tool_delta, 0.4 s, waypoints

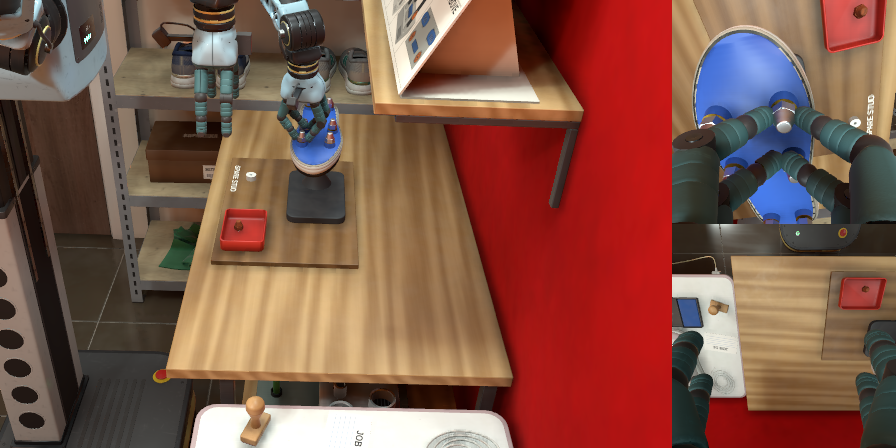R -159 522 1060, 0 100 0, -2 0 100, 112, tips 19 -66 131, 19 66 131, -19 66 131, -19 -66 131. L -32 704 1351, 3 99 14, -97 0 23, 12, tips 19 14 131, 19 -14 131, -19 -8 128, -19 5 128. Base. Camera 940, 3 57 82, 100 -5 0

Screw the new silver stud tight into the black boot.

R500500500500500500500 L503490499510500573488t500490496i500516493m500506497r500494497 B500500500
